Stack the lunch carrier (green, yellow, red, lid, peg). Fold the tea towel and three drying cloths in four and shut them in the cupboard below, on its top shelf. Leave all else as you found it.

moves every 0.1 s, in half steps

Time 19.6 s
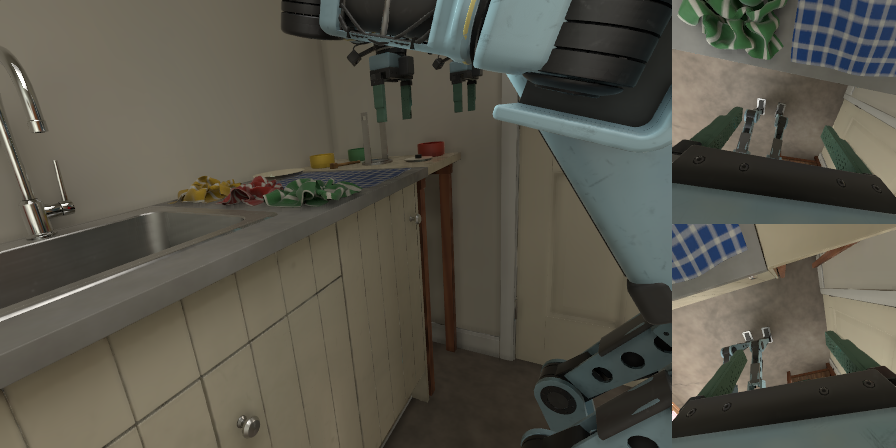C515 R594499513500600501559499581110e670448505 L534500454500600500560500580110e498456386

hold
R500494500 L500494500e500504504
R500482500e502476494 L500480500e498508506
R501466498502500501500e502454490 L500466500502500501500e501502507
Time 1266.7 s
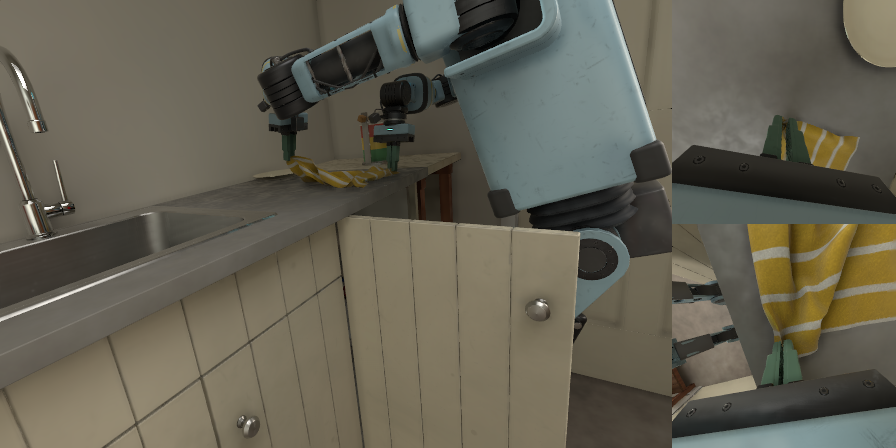C515 R537535511486598489420495560002e598480572 L463518510484598513562500578008e480478428

L490466493502502505500
L488468488504500506500
L487472486506500507500
L487482486504500506500e488490477
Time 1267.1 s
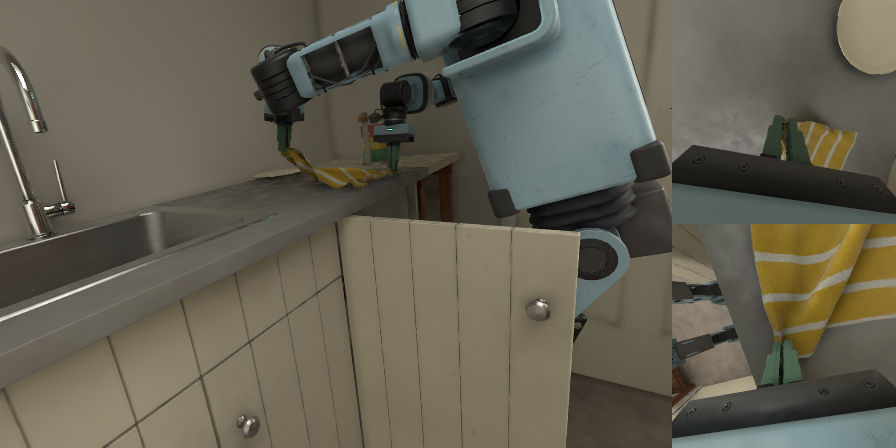C515 R537535510486598489420495560002e598480572 L461511508480597516562500578008e478476424

L485502489503500503500e492496483
L484520496
L486534498
L484540497
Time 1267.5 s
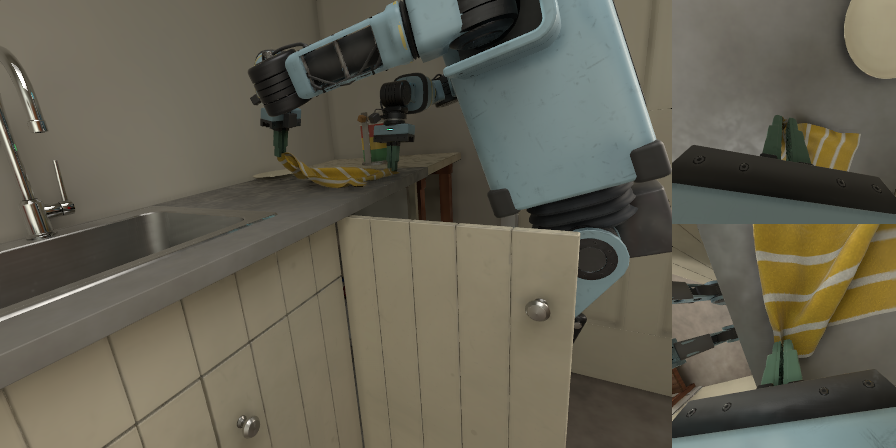C515 R537535511486598489420495560002e599480572 L458516507479596517562500578008e477477422

L485540500
L487540501
L488540502
L490538502
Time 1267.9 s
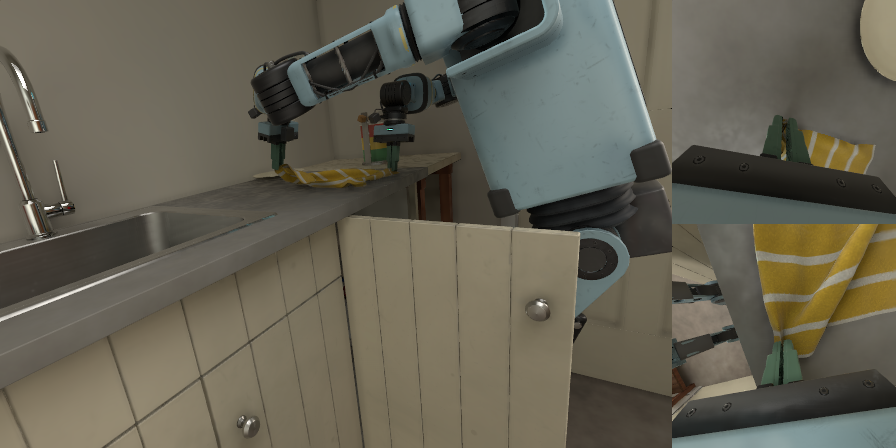C515 R537535511486598489420495560002e598480572 L455525507479596517562500578008e478481422

L491536505499500497500
L491532505
L494530504499500497500
L495528502
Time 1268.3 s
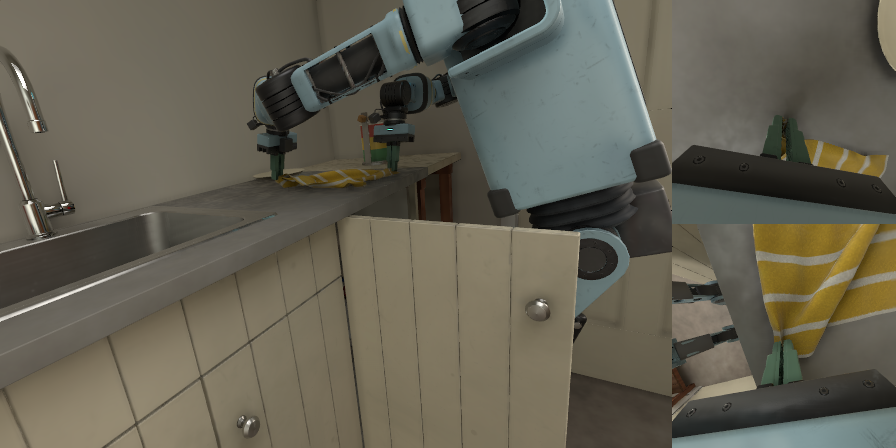C515 R537535511486598489420495560002e598480572 L453532508481597516562499578008e479484423

L495518502498500499500
L497510503
hold
hold
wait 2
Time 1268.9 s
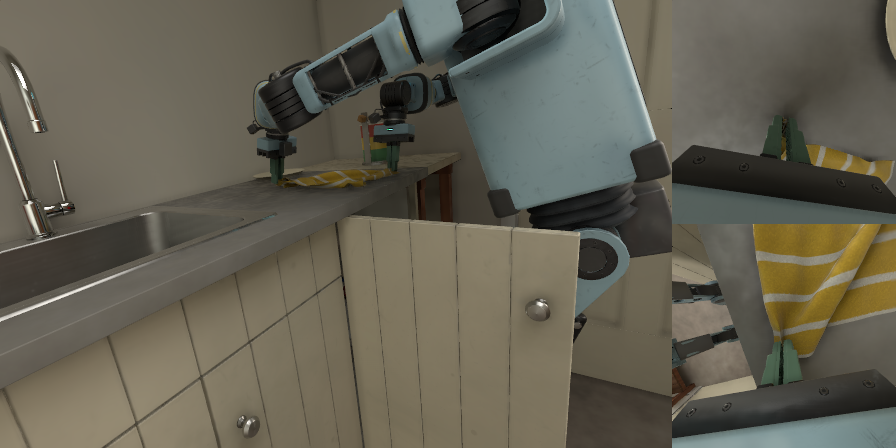C515 R537535510486598489420495560002e598480572 L453534508481597515562500578008e480485425

hold
R500502500500500500510
R500502500500500500508
R500502500500500500510
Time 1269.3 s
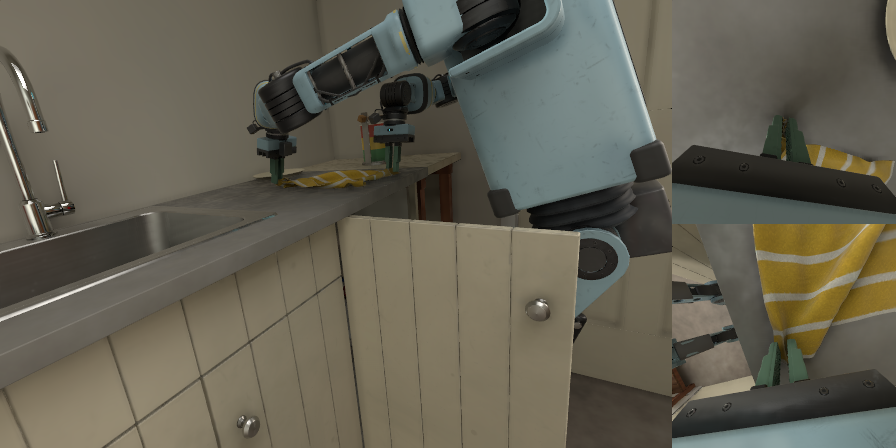C515 R537535511486598489420495560010e599480572 L453534508481597515562500578008e480485424

hold
R501500498498500499517
R500496500
R499490502
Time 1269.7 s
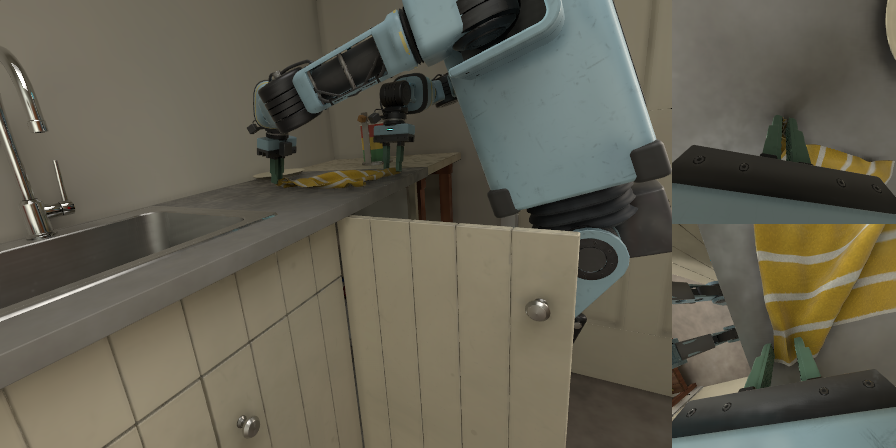C515 R537534511486598488420496560030e599480572 L453534508481597515562500578008e480485424

R497474501
R495460502
R491452505
R485454511500500500504
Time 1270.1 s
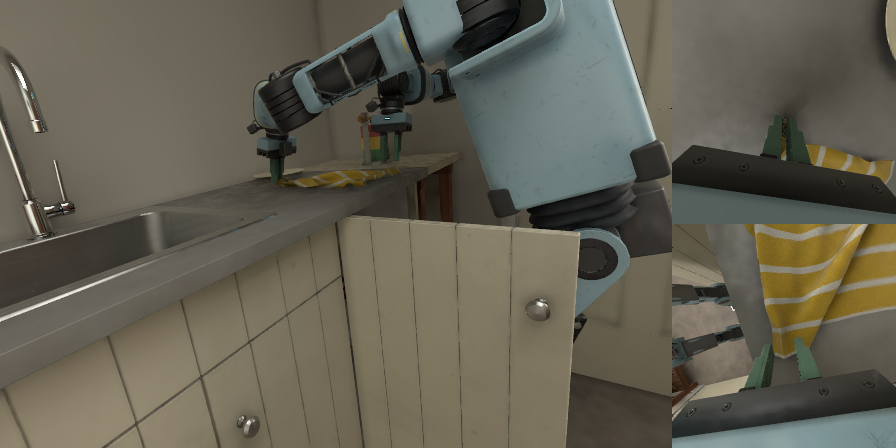C515 R536526511486598488420496560030e598477573 L453534508481597515562500578008e480485424

R470464520501502498500
R454478526502502496506
R444490530500502496500
R438494532499502497504
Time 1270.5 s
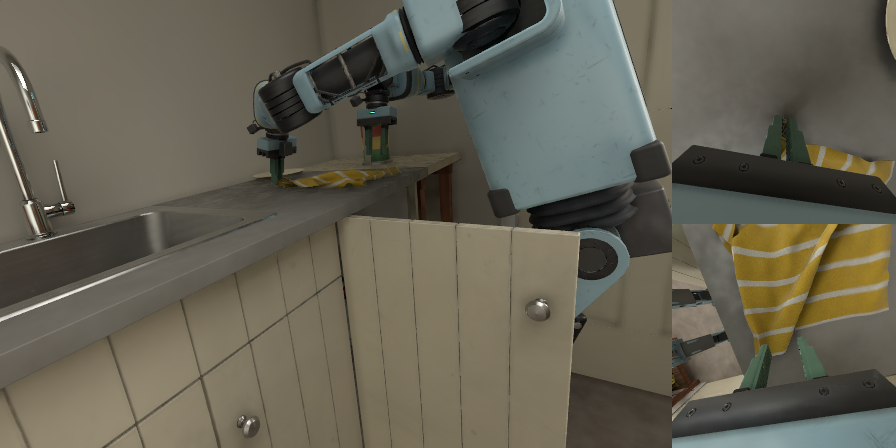C515 R525521517488599488421498561042e593474572 L452534508481597515562500578008e480485424

R439494535501502498500
R439494535502502496504e464488487
R439498535502502496500e463488484
R440502533501502498500e464494482
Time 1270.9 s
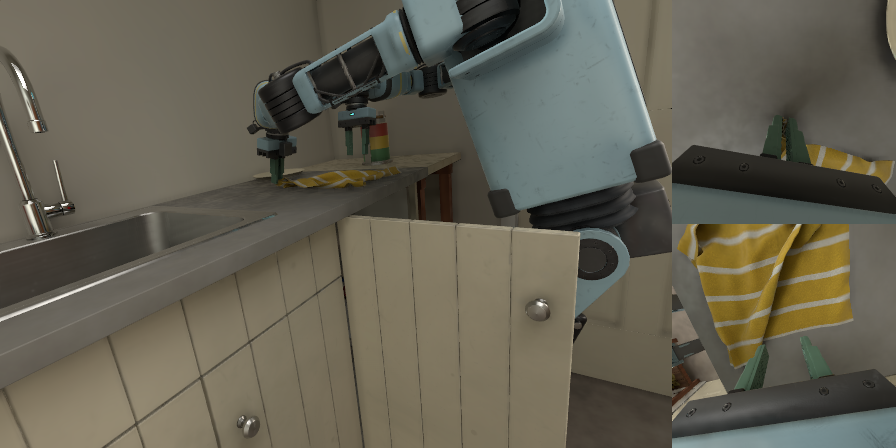C515 R512520525491599489421500562046e585472568 L452534508481597515562500578008e480485424

R442510534501502498500
R444520535
R445524533
R445524531
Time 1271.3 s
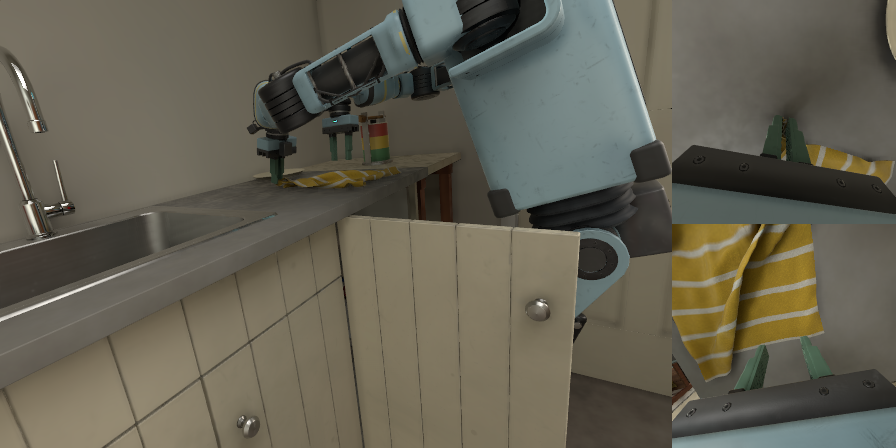C515 R500524532492599488422501562046e578473564 L453534508481597515562500578008e480485424

R451524529
R457522525
R470516515
R483508508
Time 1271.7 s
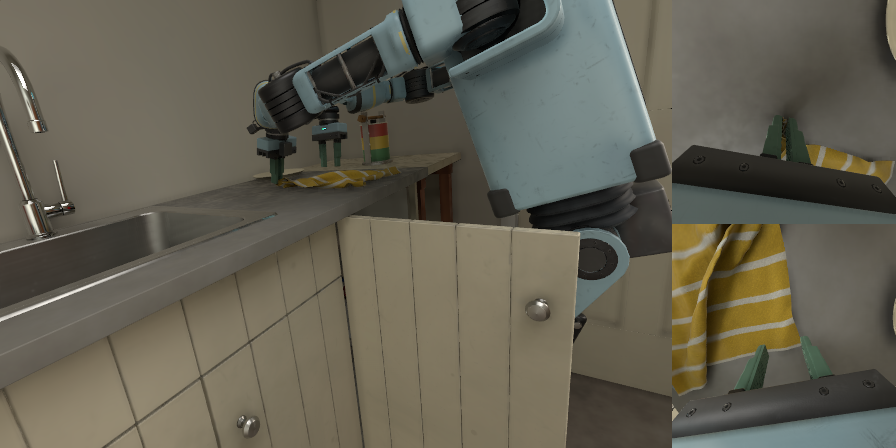C515 R492528536492599488422501562046e572475559 L452534508481597515562500578008e480485424

R494502504
hold
hold
R500502500
R501506498
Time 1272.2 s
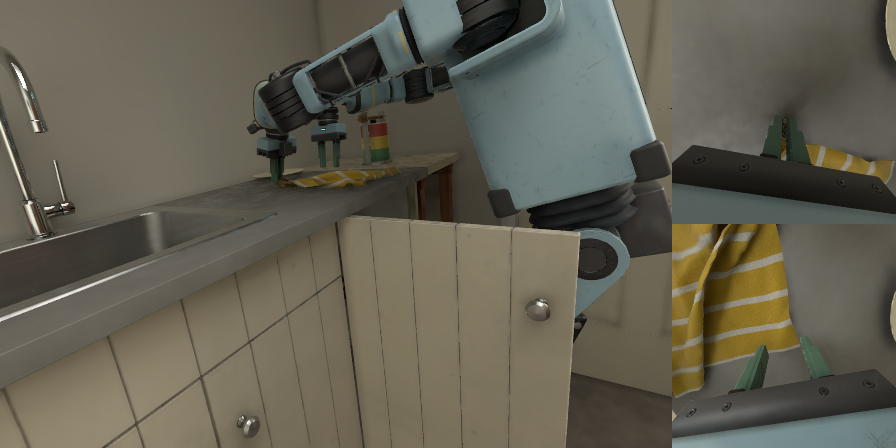C515 R491529536492599489422501563046e571475559 L453534508481597515562500578008e480485424

R502512496
R502516494
R501520492
R501522492
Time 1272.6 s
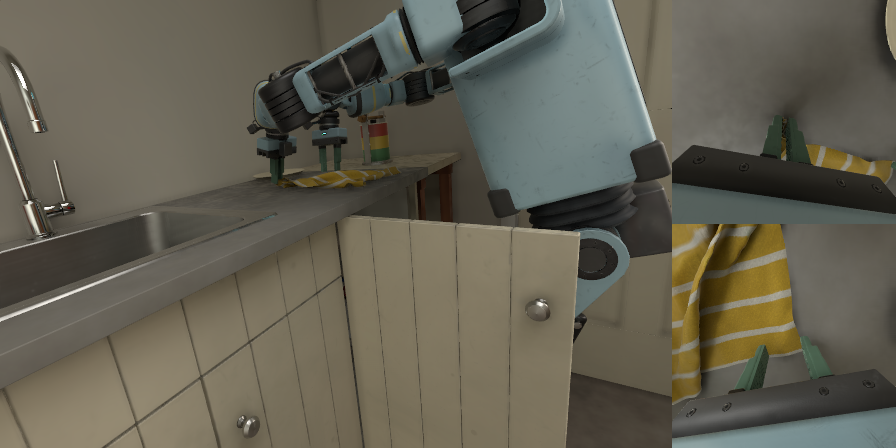C515 R491533535492599489422501562046e571477558 L453534508481597515562500578008e480485424

R501522492
R501518492e500502500
R502512494
R501506498
